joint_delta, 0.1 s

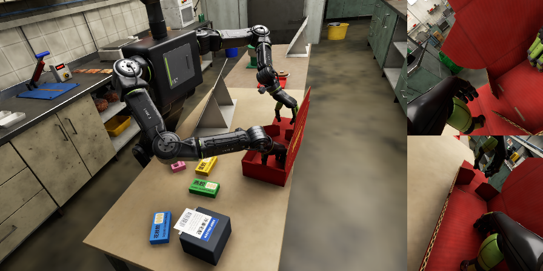R joints 52 21 -67 74 75 -55 -37, 507 -3 796, 1 0 -100, 23 97 1, 73, tips 16 1 124, 22 90 125, 4 89 125, -13 91 122, -27 89 109. L joints 81 58 -108 117 34 -57 88, 470 231 860, 0 -7 -100, -99 -10 0, 40, tips 15 -20 124, 21 -74 125, 4 -74 125, -12 -74 122, -27 -77 109. Torso joints 438. Base. Camera 782 -686 1455, -55 62 -56, 80 59 -14

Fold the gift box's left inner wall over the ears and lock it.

R494499499490503505489499t500502500i499501501m500502500r500500500l499504499 L489485482482475514524500t500500499i500500500m500500500r500500500l500500500 T499 B500500500
